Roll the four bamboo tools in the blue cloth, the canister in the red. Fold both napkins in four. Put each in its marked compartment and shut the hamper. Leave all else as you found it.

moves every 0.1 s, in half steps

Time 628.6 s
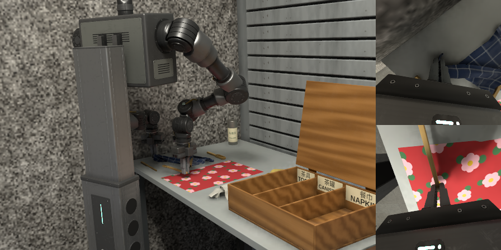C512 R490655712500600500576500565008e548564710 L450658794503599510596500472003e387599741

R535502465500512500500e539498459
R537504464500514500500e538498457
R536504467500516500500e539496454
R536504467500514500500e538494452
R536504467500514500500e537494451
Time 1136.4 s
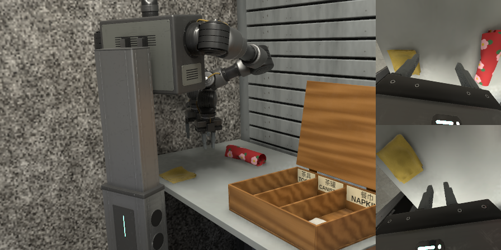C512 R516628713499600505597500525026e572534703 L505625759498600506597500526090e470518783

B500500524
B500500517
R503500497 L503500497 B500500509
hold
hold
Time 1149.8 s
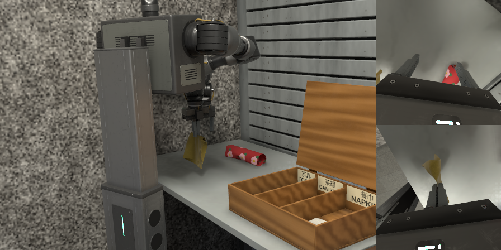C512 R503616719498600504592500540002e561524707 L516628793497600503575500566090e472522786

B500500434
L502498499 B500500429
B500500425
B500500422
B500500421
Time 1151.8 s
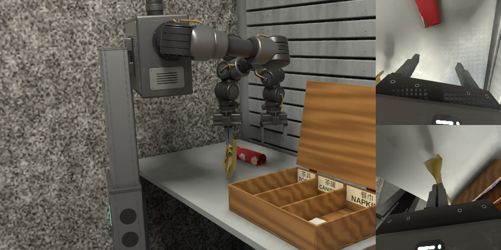C512 R535615677501600505597500475002e574524635 L590628727499600505600500506090e549522751

hold
R510488493500496500500 L497500503500498500500
R524472485498492501500e516456482 L493500510500496500500
R540458476497486503500e522430471 L490502513499494498500
R551450471497484503500e524432456 L489502516499492498500
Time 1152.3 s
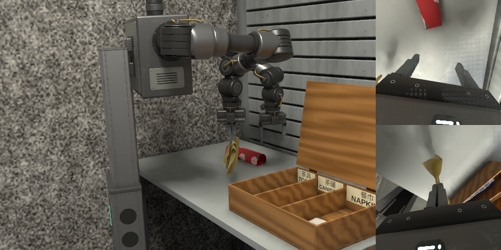C512 R540611674500600504598500480002e576516631 L589628729500600505600500508090e549522753

R554448465497482503500e526442445 L488502516499492498500
R556452458497480503500e523450435 L488502516499490498500
R555460451497480503500e519454435 L488502516499490498500
R554468445496480502500e517466431 L488502518500492500500
R553476441496480502500e515472430 L488500518499492498500
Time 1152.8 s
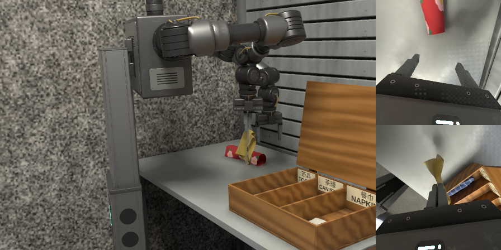C512 R554599663497600501600503498002e582503615 L586629733501600504599499516090e546522759

R553484437498480501500e511478427 L487502519499490498500
R551488433498482501500 L487502519499490498500
R549492432498482501500 L487504519500492500500
R548494431497482499500 L488502516500492500500
R548496431497482499500 L488502516499492498500
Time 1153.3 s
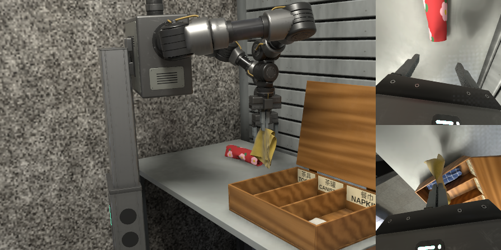C512 R567596646497600499599503515002e584499595 L583629738501600504597498524090e543523764

R547496429497482499500 L487502519499490498500
R547496429499484498500 L487502519499490498500
R544498428499486498500 L487502519499492498500
R542500427500486500500 L488502518499492498500
R540502427502488499500 L488502518499492498500
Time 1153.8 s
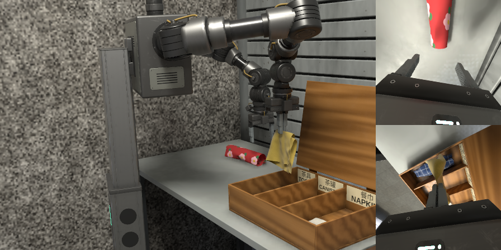C512 R579596627497600498596503529002e583497576 L580630743503600503595496532090e540523770

R542502427501488497500 L488502518500492500500
R542502427501488497500 L487502519500490500500
R540500427499490498500 L487502519499490498500
R539500426499490498500 L487502519499492498500
R539502426501490497500 L488502518499492498500
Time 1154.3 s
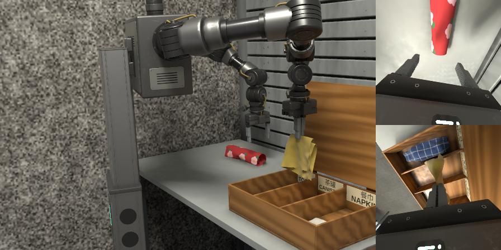C512 R590596608499600499592501538002e578497558 L577631748504600503592495539090e536523775

R539504426501490497500 L488502516499492498500
R539506426501490497500e475498450 L488502516499490498500
R539508426501492497500e476496456 L488500518499490498500
R540510427500494496500 L489502520499492498500
R540510427500496496500 L487502521499492498500
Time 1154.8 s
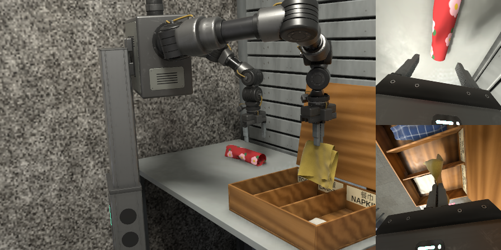C512 R599598591501600500589499545002e571498545 L574631752505600503589494546090e532524780

R538512428502496495500 L488502516500492500500
R533514433503496497500 L488502516500492500500
R529512441503498497500 L490502513499492498500
R522508457500498496500 L493500510499494498500
R516504471 L495500509500496500500
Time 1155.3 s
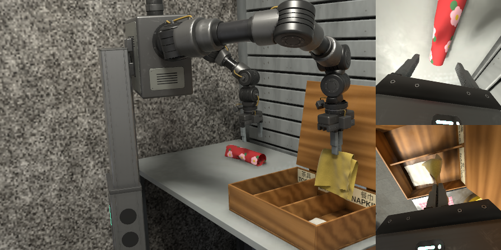C512 R609601573504600502588495548002e566501537 L571632756506600503585493553090e529524784

R507502486
L499502503
R499500498
hold
hold
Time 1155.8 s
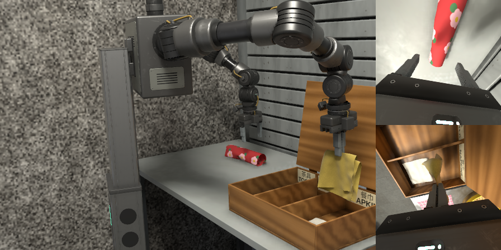C512 R610601571505600502588495548002e566501536 L571632757506600503584494553090e529524784

hold
hold
hold
hold
hold
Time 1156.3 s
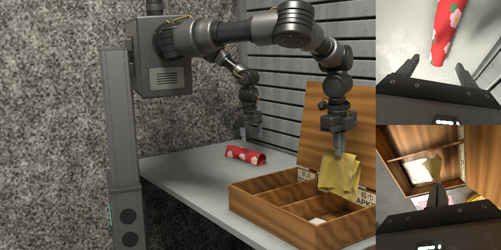C512 R610601571505600501588495548002e566501536 L571632757506600503584494553090e529524784

hold
R498510501502500499500
R498522501
R497536499501500497500
R499544498503500497500
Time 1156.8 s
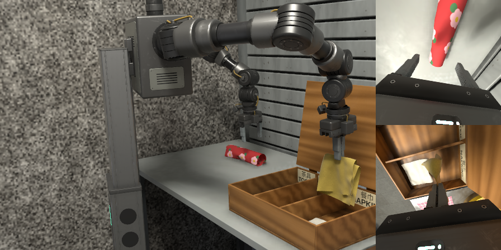C512 R609605571505600502588494548002e566504536 L571632757506600503584494553090e529524784

R497548497503500497500e496540491
R497548497502500495500e493544490
R495548498502500495500
R494546496502500495500
R495542498503500497500
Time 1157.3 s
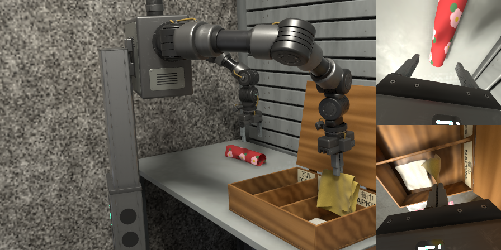C512 R608618571509600504587490548002e565513535 L571632757506600503584494553090e529524784

R495538498
R497528497501500497500
R497518499
R497508499
hold
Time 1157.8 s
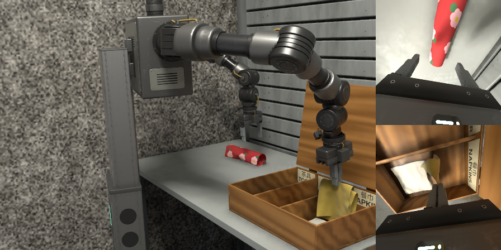C512 R607625570510599505587489548002e564517535 L571632757506600503584494553090e529524784

R500500500
hold
hold
R500506500
R502512499502500499500
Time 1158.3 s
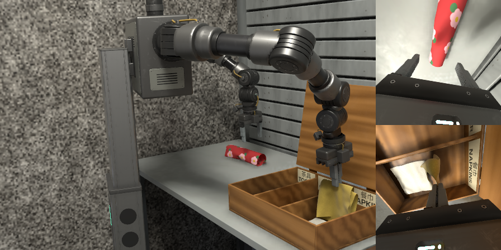C512 R607626570510599505587488547002e565517535 L571632757506600503584494553090e529524784

R505518502503500497500
R511522504502500495500
R515522509502498495500
R520520511504498494500
R518520512504500494500
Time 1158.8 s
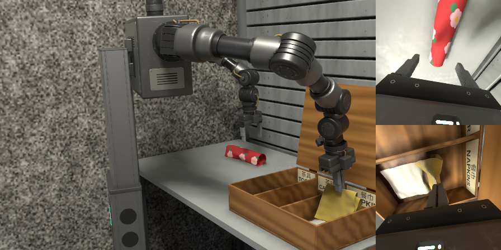C512 R611631572514599508586484548002e565521536 L571632757506600503584494553090e529524784

R517520510503500492500
R517520510503500492500
R517520510504500494500
R517520510504500494500
R517522510504500494500
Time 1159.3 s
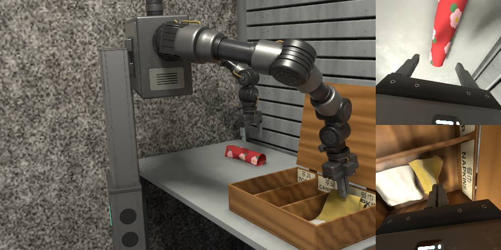C512 R616637574520597511585477547002e566526539 L571632757506600503584494553090e529524784

R520520511504500494500
R517520510502500495500
R517520510501500493500
R517522510503500492500
R516522511504500494500
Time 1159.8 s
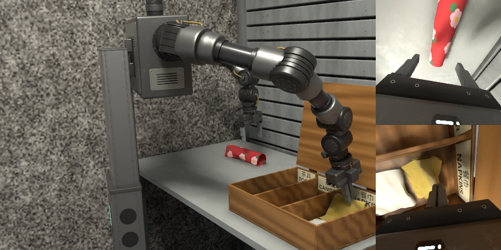C512 R621642577525596513584472546002e567531542 L571632757506600503584494553090e529524784

R515522509502500495500
R515522509502500495500
R515522509502500495500
R514520507502500495500
R512516508503500497500
